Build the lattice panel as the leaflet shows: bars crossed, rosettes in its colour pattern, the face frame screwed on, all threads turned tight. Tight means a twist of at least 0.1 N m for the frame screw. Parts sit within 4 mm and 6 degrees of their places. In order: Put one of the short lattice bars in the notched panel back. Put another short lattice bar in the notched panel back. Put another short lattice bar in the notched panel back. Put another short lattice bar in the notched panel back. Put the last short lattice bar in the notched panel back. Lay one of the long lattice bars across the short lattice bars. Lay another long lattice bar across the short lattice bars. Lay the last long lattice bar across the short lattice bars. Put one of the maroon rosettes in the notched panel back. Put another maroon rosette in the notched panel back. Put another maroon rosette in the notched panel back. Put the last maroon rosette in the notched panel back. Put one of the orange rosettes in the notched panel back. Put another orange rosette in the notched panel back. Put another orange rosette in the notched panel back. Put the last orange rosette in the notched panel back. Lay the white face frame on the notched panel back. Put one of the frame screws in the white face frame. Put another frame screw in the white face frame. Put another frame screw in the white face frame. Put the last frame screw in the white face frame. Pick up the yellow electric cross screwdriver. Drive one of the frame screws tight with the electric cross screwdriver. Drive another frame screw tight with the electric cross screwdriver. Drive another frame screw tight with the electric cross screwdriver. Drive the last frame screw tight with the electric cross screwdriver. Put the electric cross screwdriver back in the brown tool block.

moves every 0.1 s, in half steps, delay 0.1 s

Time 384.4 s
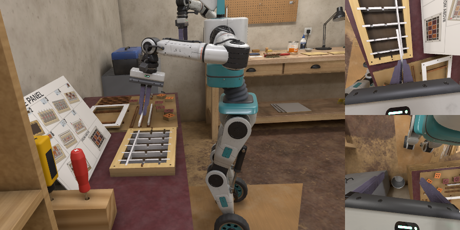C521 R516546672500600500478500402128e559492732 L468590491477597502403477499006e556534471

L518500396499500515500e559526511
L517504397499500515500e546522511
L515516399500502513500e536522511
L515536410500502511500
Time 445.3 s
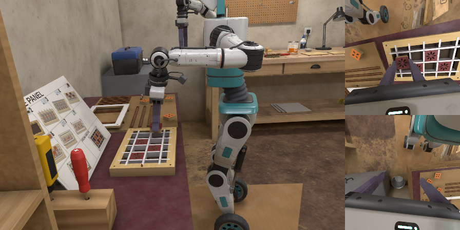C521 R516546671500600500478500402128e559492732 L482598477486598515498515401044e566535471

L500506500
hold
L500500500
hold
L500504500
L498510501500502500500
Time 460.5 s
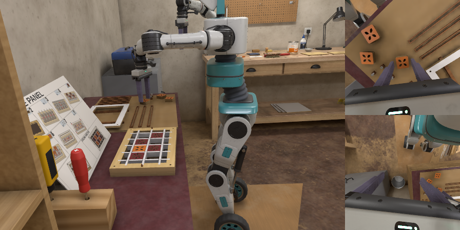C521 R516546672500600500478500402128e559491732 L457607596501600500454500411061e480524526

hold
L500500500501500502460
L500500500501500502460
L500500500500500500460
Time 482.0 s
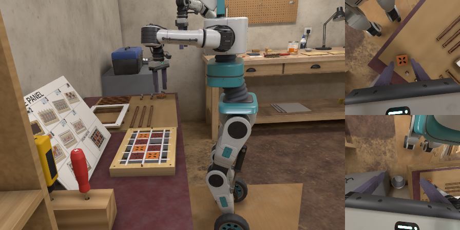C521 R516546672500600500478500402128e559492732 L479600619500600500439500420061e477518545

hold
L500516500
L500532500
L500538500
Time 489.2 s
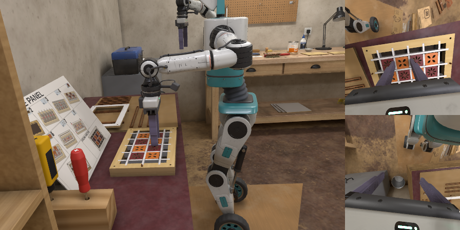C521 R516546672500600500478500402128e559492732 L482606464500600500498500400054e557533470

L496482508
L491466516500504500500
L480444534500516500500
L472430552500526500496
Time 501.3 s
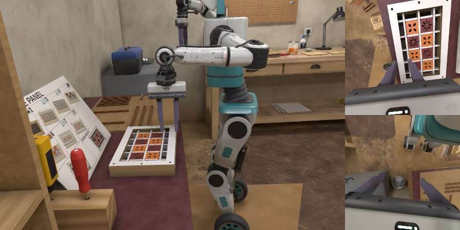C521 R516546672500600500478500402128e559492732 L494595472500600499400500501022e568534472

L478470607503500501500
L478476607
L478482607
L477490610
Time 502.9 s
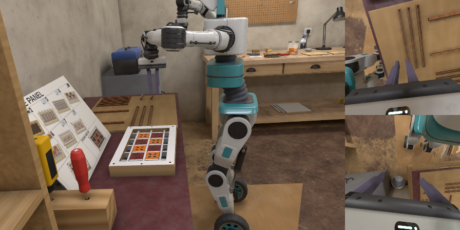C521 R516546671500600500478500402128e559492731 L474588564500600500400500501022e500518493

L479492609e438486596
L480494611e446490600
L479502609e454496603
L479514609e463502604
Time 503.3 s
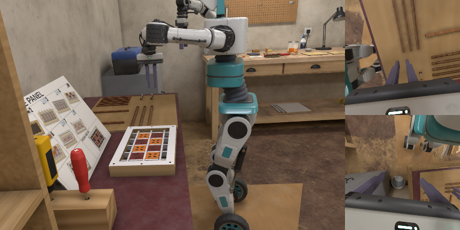C521 R516546672500600500478500402128e559492732 L470586588500600500400500502022e485514515

L480532600
L484552586
L486560562501500502500
L492552532
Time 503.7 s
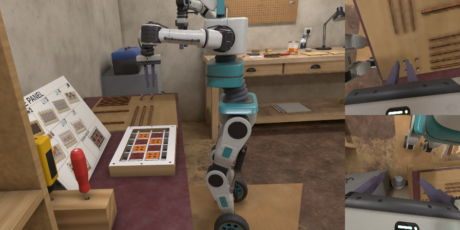C521 R516546672500600500478500402128e559492731 L466593610500600500400500502022e478517536

L496534512
hold
hold
L499500498
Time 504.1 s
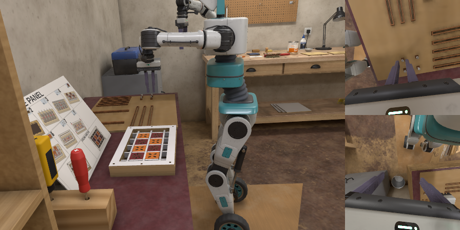C521 R516546671500600500478500402128e559492732 L464600614500600500400500502022e477522541

hold
L500510500
L500524500
L500534500
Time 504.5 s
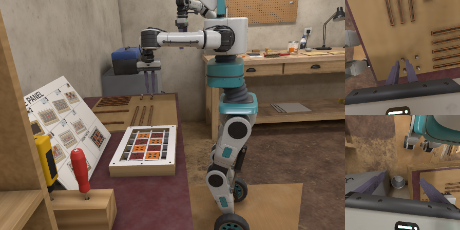C521 R516546671500600500478500402128e559492732 L464601614500600500400500502022e477522541

L499534498
L500526500
L500512500
hold
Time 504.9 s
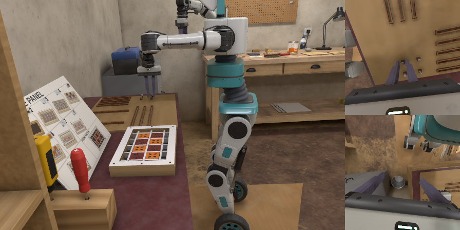C521 R516546671500600500478500402128e559492732 L464608614500600500400500502022e477526542

hold
L500500500500500500478
hold
hold
hold
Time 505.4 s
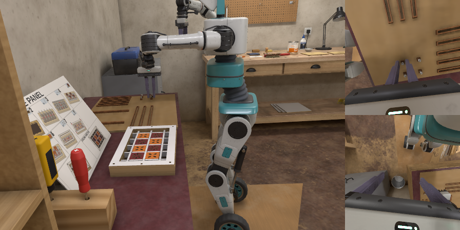C521 R516546672500600500478500402128e559492732 L464608614500600500400500502015e477526542

L500500500
hold
L500494500
L500482500e500486500
L501472496e501480496
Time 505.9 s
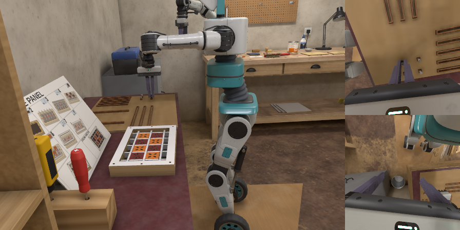C521 R516546672500600500478500402128e559491732 L464606614500600500400500502010e477525541

L504466486e502480482
L509462465e506478462
L516454437e512472437
L521452416499500498500e520474412
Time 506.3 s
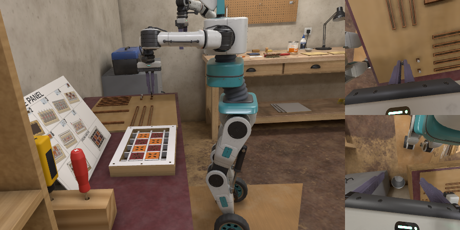C521 R516546672500600500478500402128e559492732 L466599609499600500400499502010e478521537

L524454407e528476405
L524462400
L525470398
L529480396
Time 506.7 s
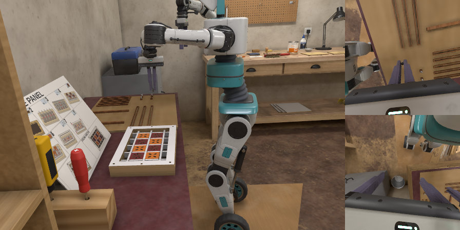C521 R516546672500600500478500402128e559492732 L471590588499600501400499502010e484516517

L529488395
L528496393
L526502393
L529504395500500500500
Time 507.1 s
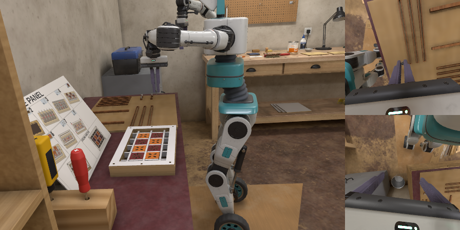C521 R516546672500600500478500402128e559492732 L477588566500600501400500502010e498518496

L529504395
L529500395
L529496395
L527494395
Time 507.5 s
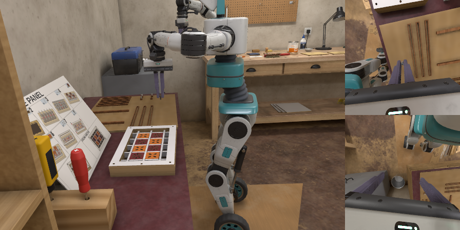C521 R516546671500600500478500402128e559492732 L485588540499600502400499502010e526524476

L527492395
L529492395
L529494395498500501500e602534489
L527500395
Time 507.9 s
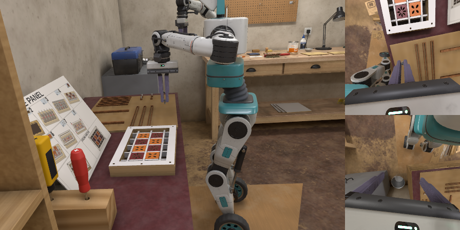C521 R516546672500600500478500402128e559492732 L490586520499600501400499502010e544528471

L527508395
L525526402497500499500
L519550417497500499500
L515558440e539508508
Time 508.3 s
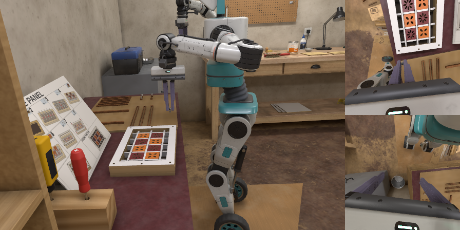C521 R516546672500600500478500402128e559492732 L496590498500600501400499502010e564534471

L508548468e521508505
L502530487498500501500e505504502
L499514496
hold
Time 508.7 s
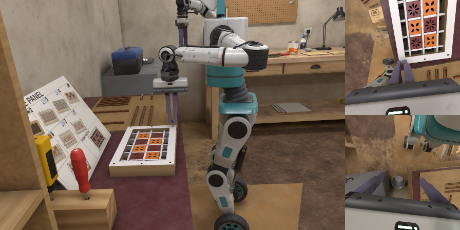C521 R516546672500600500478500402128e559492732 L498599492500600500400500502010e570535472

hold
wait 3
L500504500
L502508499
L503508501
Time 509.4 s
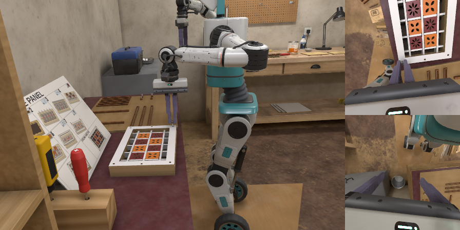C521 R516546672500600500478500402128e559492732 L497600492500600500400500502010e570535472

L501504504
L499500503
L497500499
hold
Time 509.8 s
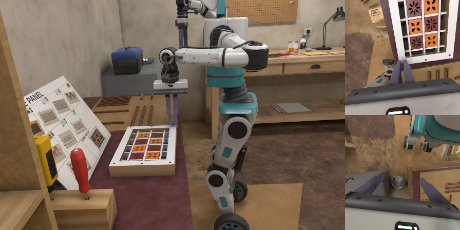C521 R516546671500600500478500402128e559492732 L498601492500600500400500502010e570535472

L501502497
hold
L504500501
L503502501
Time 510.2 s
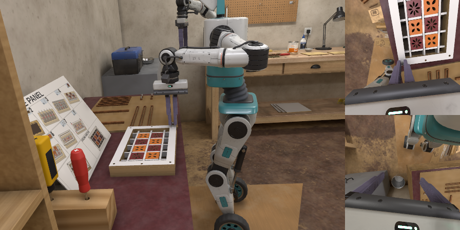C521 R516546672500600500478500402128e559492732 L498601491500600500400500502010e570535472

L498504501
L498508501
L500510500
L500508500
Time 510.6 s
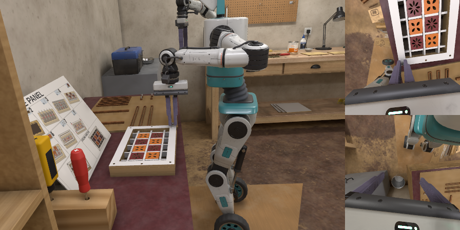C521 R516546672500600500478500402128e559492732 L498602492500600500400500502010e570535472

hold
hold
L500500500500500500510
L500500500500500500508
hold
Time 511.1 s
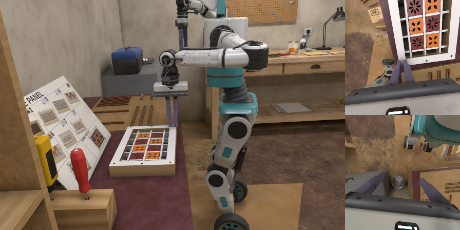C521 R516546672500600500478500402128e559492732 L498603492500600500400500502010e570535472

hold
L500498500
L500490500
L500478500
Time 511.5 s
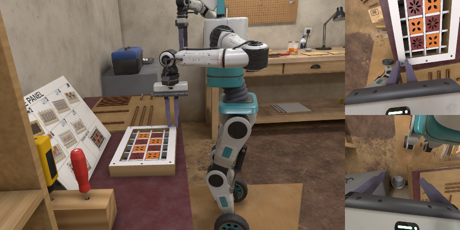C521 R516546672500600500478500402128e559492732 L498603492500600500400500502018e570535472

L496472518
L489474546500500500504e473502495
L482478574e449498493
L476480595e427488492
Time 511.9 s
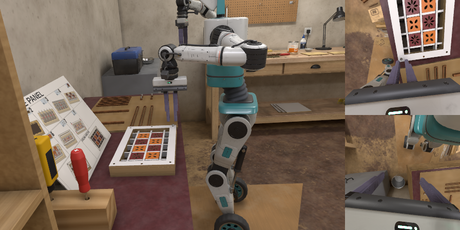C521 R516546671500600500478500402128e559492732 L497598496500600500400500502018e568535472

L474482607e411478493
L473482609e400474499
L475484610
L475486609
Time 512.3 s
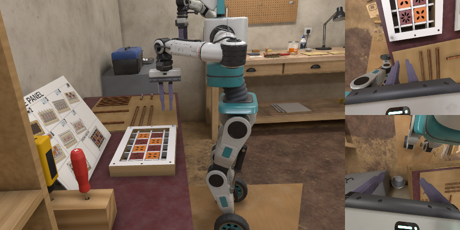C521 R516546672500600500478500402128e559491732 L491594518500600500400500502022e549531470

L475486609
L473486609
L473488609
L473488611
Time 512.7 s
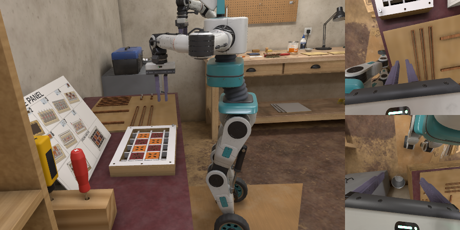C521 R516546671500600500478500402128e559491732 L484590545500600500400500502022e516521480

L473486609e401466575
L473488609e410470583
L473490609e419472590
L473492609
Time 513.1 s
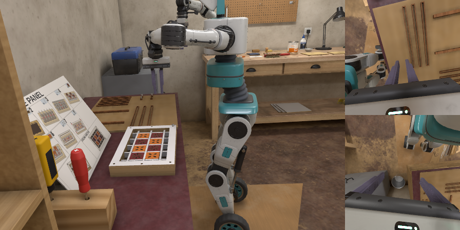C521 R516546672500600500478500402128e559492732 L479588566500600500400500501022e500516494

L473494609
L473496609
L473498609
L473500609e465494606
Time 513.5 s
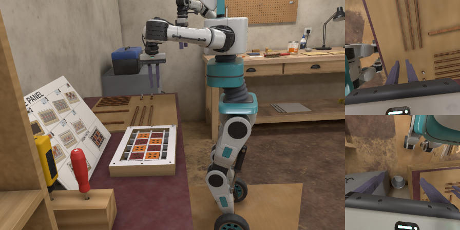C521 R516546672500600500478500402128e559492731 L473586590500600500400500502022e485512516

L475506609e473498605
L475514609e481504608
L475534598
L479554584
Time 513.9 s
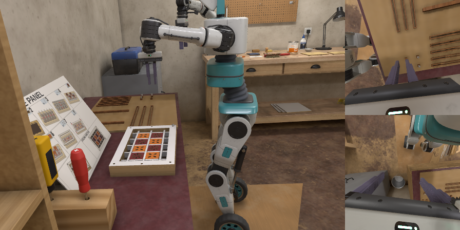C521 R516546672500600500478500402128e559492732 L467588613501600500400501502022e479512540

L484560557
L491550529
L494530508
hold
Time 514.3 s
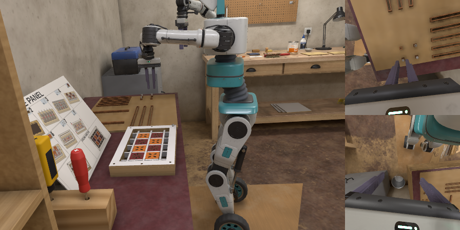C521 R516546672500600500478500402128e559492732 L464599627500600500400500502022e477519554

hold
L499500498500500500500
hold
L500512500
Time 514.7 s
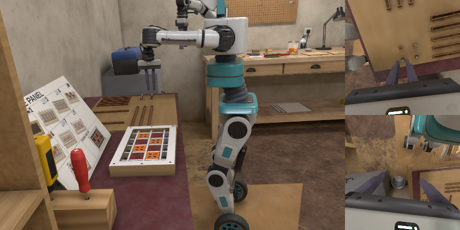C521 R516546672500600500478500402128e559492732 L464600627500600500400500502022e477520554

L498526501
L498534501
L500534500
L502524499
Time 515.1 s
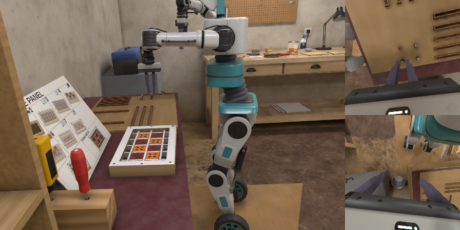C521 R516546672500600500478500402128e559492732 L464606627500600500400500502022e477523554

L500510500
hold
L500500500500500500478
hold
hold
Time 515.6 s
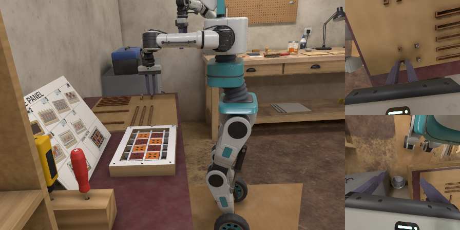C521 R516546672500600500478500402128e559492732 L464608627500600500400500502022e477524555

hold
hold
L500492500
L500480500
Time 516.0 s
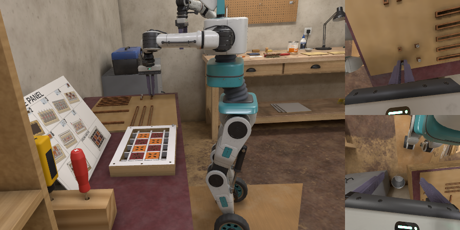C521 R516546672500600500478500402128e559492732 L464608627500600500400500502010e477524555

L500468494e500478494
L498464484e500472483
L495458462
L494452434
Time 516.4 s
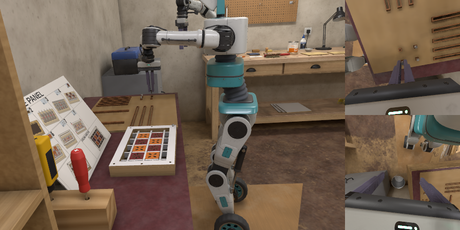C521 R516546672500600500478500402128e559492732 L464601624500600500400500502010e477520553

L491450414
L492454405
L493462401e519476409
L492470399
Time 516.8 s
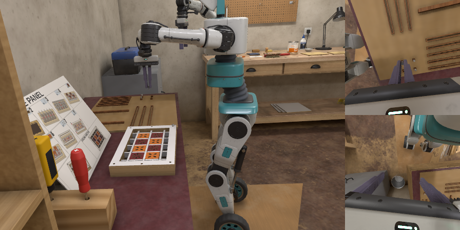C521 R516546671500600500478500402128e559492732 L462590603500600501400500502010e480514530

L491480397
L491488395
L492492393
L493498394e547502416
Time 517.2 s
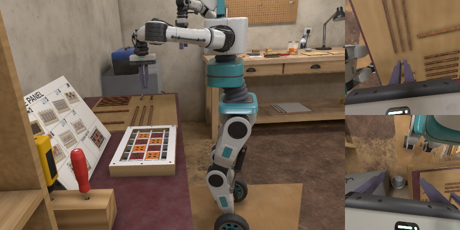C521 R516546672500600500478500402128e559492732 L460586580500600501400500502010e488514510

L493502394e549506423
L493504394e556512423
L492504393500500500500e558514431
L493504394e560514436
